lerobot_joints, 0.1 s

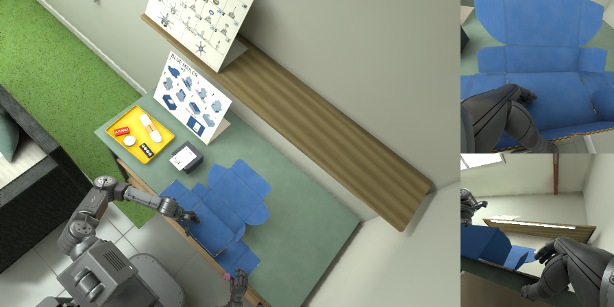R joints -16 12 24 87 135 -68 -96, 406 -284 13, 67 69 -29, 40 -1 91, 51, tips 13 8 105, 17 71 105, 3 71 105, -10 72 102, -23 73 91. L joints 41 35 -63 118 47 -71 101, 414 -11 49, -29 -67 -68, -85 -15 50, 81, tips 13 7 103, 18 -89 104, 3 -90 105, -10 -90 102, -24 -88 86. Torso joints 698. Base. Camera 186 -206 1505, 39 20 -90, 67 -73 12
{"right_j1.pos": -16.3, "right_j2.pos": 12.1, "right_j3.pos": 24.4, "right_j4.pos": 86.5, "right_j5.pos": 134.7, "right_j6.pos": -67.6, "right_j7.pos": -96.2, "right_grip.pos": 63, "right_thumb_x.pos": 12.7, "right_thumb_y.pos": 7.7, "right_thumb_z.pos": 104.7, "right_index_x.pos": 17.3, "right_index_y.pos": 70.7, "right_index_z.pos": 105.3, "right_middle_x.pos": 3.2, "right_middle_y.pos": 71.0, "right_middle_z.pos": 105.3, "right_ring_x.pos": -10.4, "right_ring_y.pos": 71.6, "right_ring_z.pos": 102.4, "right_little_x.pos": -23.0, "right_little_y.pos": 73.3, "right_little_z.pos": 91.4, "left_j1.pos": 40.9, "left_j2.pos": 34.7, "left_j3.pos": -62.9, "left_j4.pos": 118.0, "left_j5.pos": 46.6, "left_j6.pos": -71.4, "left_j7.pos": 101.1, "left_grip.pos": 100, "left_thumb_x.pos": 12.7, "left_thumb_y.pos": 7.5, "left_thumb_z.pos": 102.7, "left_index_x.pos": 17.6, "left_index_y.pos": -89.2, "left_index_z.pos": 104.2, "left_middle_x.pos": 3.1, "left_middle_y.pos": -89.9, "left_middle_z.pos": 105.3, "left_ring_x.pos": -10.4, "left_ring_y.pos": -89.8, "left_ring_z.pos": 101.6, "left_little_x.pos": -23.7, "left_little_y.pos": -88.0, "left_little_z.pos": 85.7, "t1.pos": 698.5, "forward.pos": 0.0, "left.pos": 0.0, "turn_left.pos": 0.0}

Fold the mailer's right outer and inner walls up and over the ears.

{"right_j1.pos": -17.1, "right_j2.pos": 12.7, "right_j3.pos": 24.6, "right_j4.pos": 91.2, "right_j5.pos": 134.5, "right_j6.pos": -65.0, "right_j7.pos": -92.5, "right_grip.pos": 90, "right_thumb_x.pos": 12.7, "right_thumb_y.pos": -5.3, "right_thumb_z.pos": 104.7, "right_index_x.pos": 17.3, "right_index_y.pos": 83.7, "right_index_z.pos": 105.3, "right_middle_x.pos": 3.2, "right_middle_y.pos": 84.0, "right_middle_z.pos": 105.3, "right_ring_x.pos": -10.4, "right_ring_y.pos": 83.6, "right_ring_z.pos": 102.4, "right_little_x.pos": -23.0, "right_little_y.pos": 83.3, "right_little_z.pos": 88.4, "left_j1.pos": 40.4, "left_j2.pos": 34.5, "left_j3.pos": -63.0, "left_j4.pos": 116.7, "left_j5.pos": 47.6, "left_j6.pos": -70.5, "left_j7.pos": 100.5, "left_grip.pos": 100, "left_thumb_x.pos": 12.4, "left_thumb_y.pos": 6.1, "left_thumb_z.pos": 102.8, "left_index_x.pos": 17.7, "left_index_y.pos": -89.0, "left_index_z.pos": 104.3, "left_middle_x.pos": 3.1, "left_middle_y.pos": -89.2, "left_middle_z.pos": 105.3, "left_ring_x.pos": -22.4, "left_ring_y.pos": -101.8, "left_ring_z.pos": 97.6, "left_little_x.pos": -23.7, "left_little_y.pos": -87.9, "left_little_z.pos": 85.7, "t1.pos": 697.8, "forward.pos": 0.0, "left.pos": 0.0, "turn_left.pos": 0.0}
